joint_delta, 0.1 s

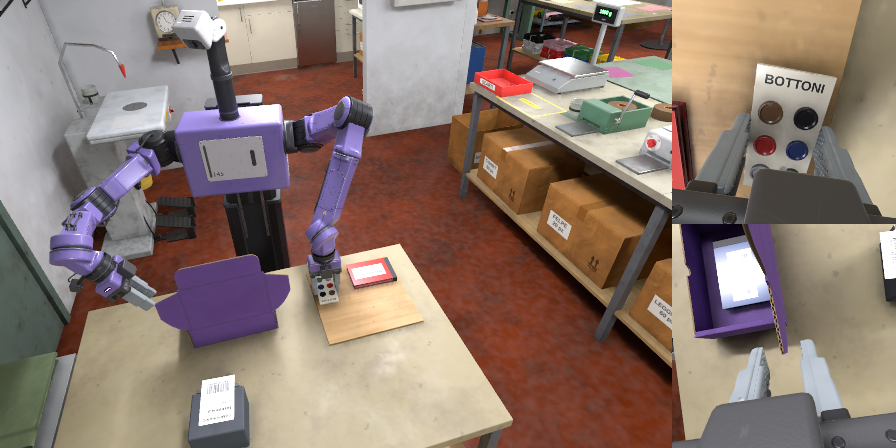R joints 76 33 124 61 -42 -122 -30, 621 -190 219, -7 49 -87, 99 15 0, 30. L joints 129 27 16 110 -48 -40 58, 459 251 30, 0 0 -100, 8 -100 0, 57. Torso joints 744. Base. Camera 1404 217 962, -80 6 -59, 11 99 -4

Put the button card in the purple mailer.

R501501500502502499502500 L592527514532563411501490 T499 B500500500
